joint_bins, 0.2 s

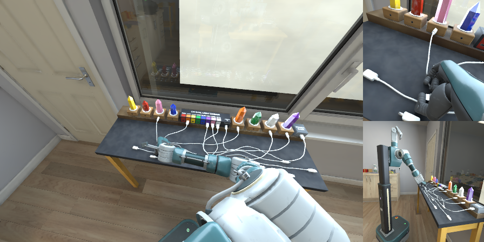R joints 12 35 -41 101 -5 -61 101, 534 -152 -3, 30 32 -90, 75 -66 2, 10, tips 17 29 106, 18 65 108, 7 44 74, -10 40 66, -21 39 60. Torso joints 775. Base. Head -35 48. Camera 117 -49 694, 55 -38 -75, -57 -82 0

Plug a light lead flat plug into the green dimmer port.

128 128 128 128 128 128 128 25 128 128 128 127 127 128 128 128 128 128 128 128 128 128 128 128 128 128 128 128 128
